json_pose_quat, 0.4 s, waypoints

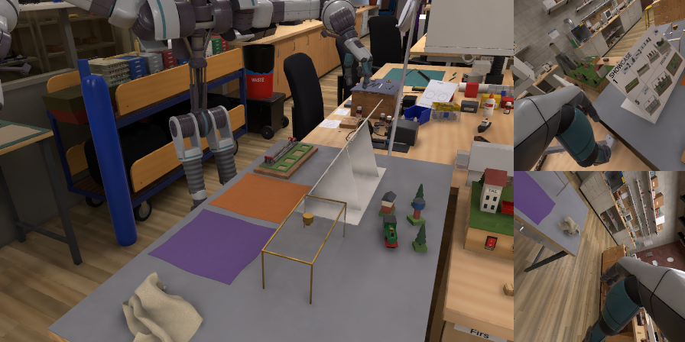R 408 -856 1185, -2 -50 -86, 100 1 -3, 119, tips 21 -14 152, 30 130 154, 6 130 155. L 522 403 1128, 0 0 -100, -100 0 0, 35, tips 21 -20 153, 21 -96 155, 9 -54 93. Base. Camera 1547 -832 1506, -73 52 -44, 59 80 -3
{"right": {"position": [0.408, -0.856, 1.185], "rotation": [0.175, 0.678, 0.687, -0.194], "gripper": 0.119, "thumb": [0.021, -0.014, 0.152], "index": [0.030, 0.130, 0.154], "middle": [0.006, 0.130, 0.155]}, "left": {"position": [0.522, 0.403, 1.128], "rotation": [0.001, -0.708, 0.707, 0.001], "gripper": 0.035, "thumb": [0.021, -0.020, 0.153], "index": [0.021, -0.096, 0.155], "middle": [0.009, -0.054, 0.093]}, "base": [0.000, 0.000, 0.000]}

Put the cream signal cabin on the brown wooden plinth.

{"right": {"position": [0.385, -0.859, 1.159], "rotation": [0.124, 0.650, 0.722, -0.202]}, "left": {"index": [0.022, -0.096, 0.155], "middle": [0.009, -0.055, 0.092]}}
